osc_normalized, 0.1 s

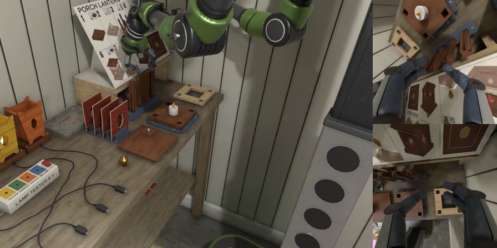R 584 -259 229, 42 6 -91, 14 -99 0, 32, tips 0 -25 145, 12 24 147, -12 24 147. L 606 -87 193, 2 -41 -91, 64 70 -31, 32, tips 0 25 146, 12 -24 147, -12 -24 147. Base. Camera -115 742 668, 44 -71 -55, -83 -56 6

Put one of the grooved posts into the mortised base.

[0.000, 0.000, 0.000, 0.000, 0.000, 0.000, 0.49, 0.000, 0.000, 0.000, 0.000, 0.000, 0.000, 0.000, 0.000, 0.000, 0.020, 0.005, 0.000, 0.069, -0.008, -0.080, 0.50, 0.000, 0.000, 0.000, 0.000, 0.000, 0.000, 0.000, 0.000, 0.000, 0.000, 0.000, 0.000]
